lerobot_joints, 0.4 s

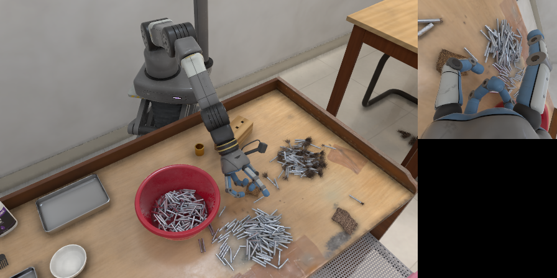R joints -36 60 59 21 17 55, 550 412 40, 51 50 -70, 77 -63 11, 20, tips 0 -17 111, 81 0 119, 0 16 111, 17 0 79. Torso joints 22. Camera 1070 422 797, -67 -15 -72, -21 98 -1
{"j1.pos": -35.8, "j2.pos": 59.8, "j3.pos": 58.6, "j4.pos": 20.8, "j5.pos": 17.3, "j6.pos": 55.2, "grip.pos": 16, "thumb_x.pos": 0.0, "thumb_y.pos": -16.8, "thumb_z.pos": 111.0, "index_x.pos": 80.9, "index_y.pos": 0.0, "index_z.pos": 118.8, "middle_x.pos": 0.0, "middle_y.pos": 16.1, "middle_z.pos": 111.0, "ring_x.pos": 17.2, "ring_y.pos": 0.0, "ring_z.pos": 79.0, "t1.pos": 21.7}

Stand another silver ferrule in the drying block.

{"j1.pos": -35.6, "j2.pos": 67.8, "j3.pos": 44.1, "j4.pos": 16.5, "j5.pos": 23.4, "j6.pos": 60.1, "grip.pos": 15, "thumb_x.pos": 0.0, "thumb_y.pos": -17.2, "thumb_z.pos": 111.8, "index_x.pos": 81.5, "index_y.pos": 0.0, "index_z.pos": 118.5, "middle_x.pos": 0.0, "middle_y.pos": 16.3, "middle_z.pos": 110.9, "ring_x.pos": 17.2, "ring_y.pos": 0.0, "ring_z.pos": 79.3, "t1.pos": 21.7}
